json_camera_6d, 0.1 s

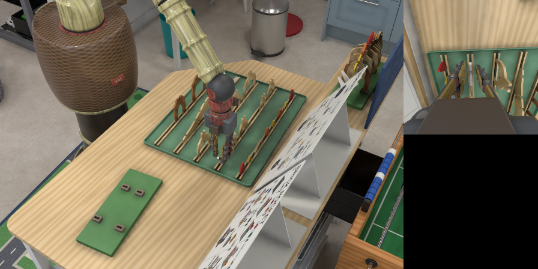R 62 61 1507, 3 70 71, -87 -34 37, 26. Base. Camera 1171, -3 -71 -71
{"arm": {"position": [0.062, 0.061, 1.507], "rotation": [-0.499, 0.629, -0.596, -0.866, -0.337, 0.369], "gripper": 0.026}, "base": [0.000, 0.000, 0.000]}

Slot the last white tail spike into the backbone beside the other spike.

{"arm": {"position": [0.063, 0.067, 1.514], "rotation": [-0.499, 0.629, -0.597, -0.866, -0.334, 0.372], "gripper": 0.026}, "base": [0.000, 0.000, 0.000]}
